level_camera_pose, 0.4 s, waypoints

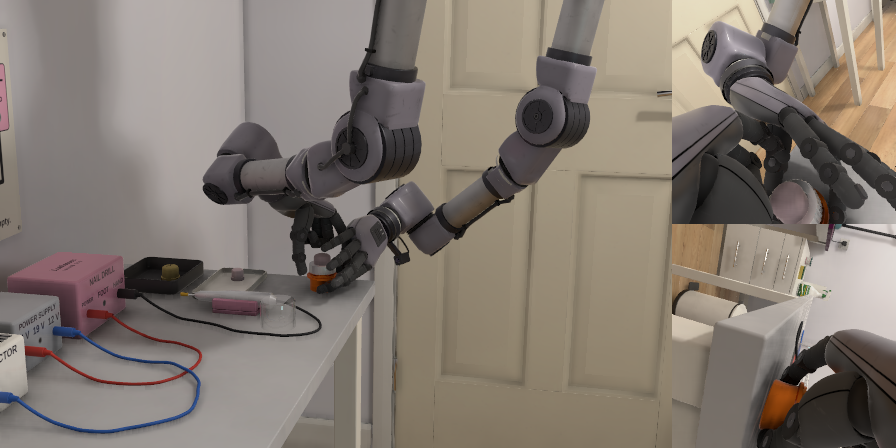R -27 438 1465, -90 42 -15, 15 -4 -99, 68, tips 20 36 125, 24 85 126, 5 153 102, -20 145 97, -43 116 92. L -22 409 1455, 15 98 -15, -71 0 -71, 52, tips 15 -2 124, 25 -95 125, 5 -44 73, -11 -41 65, -27 -38 59. Base. Camera 455, 0 23 97, 100 0 0
R493610616410542485515496401068t500500500i500500500m500500500r500500500l500500500 L495602614515598485429500429052t500500500i500500500m500500500r500500500l500500500 B500500500

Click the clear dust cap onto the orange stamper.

R494610616411543486514497401054t502519494i498481498m500499501l500501499 L491593609515598486431500428050i499504501l500500501
